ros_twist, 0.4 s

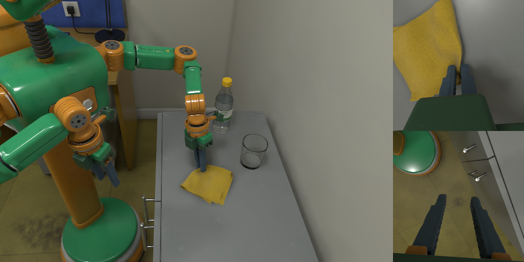R 328 -56 142, 3 14 -99, 97 24 6, 36. L 416 212 20, 20 -4 -98, -97 9 -20, 7. Camera 761 -264 738, -45 57 -69, 76 65 5

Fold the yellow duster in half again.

right_twist: {linear: {x: 0.000, y: 0.000, z: 0.000}, angular: {x: 0.00, y: 0.00, z: 0.00}}
right_gripper: {position: 0.036}
left_twist: {linear: {x: -0.007, y: 0.000, z: 0.010}, angular: {x: -0.01, y: -0.19, z: 0.00}}
left_gripper: {position: 0.007}
